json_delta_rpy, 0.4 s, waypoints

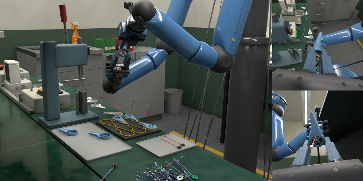R 446 -3 266, -6 74 67, 100 2 8, 39. L 442 15 313, 5 -84 -54, -100 -1 -7, 15. Base. Camera 740 1178 426, -28 -93 -24, -96 28 1

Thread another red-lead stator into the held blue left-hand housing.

{"right": {"position": {"x": -8.9, "y": -2.7, "z": 24.0}, "rotation": {"roll": 7.6, "pitch": 3.9, "yaw": 5.4}, "grip": 0.00}, "left": {"position": {"x": -5.4, "y": -9.2, "z": 17.0}, "rotation": {"roll": -7.0, "pitch": 3.9, "yaw": 3.5}, "grip": 0.07}, "base": {"forward": 0.1, "left": 0.1, "turn_left": 0.0}}
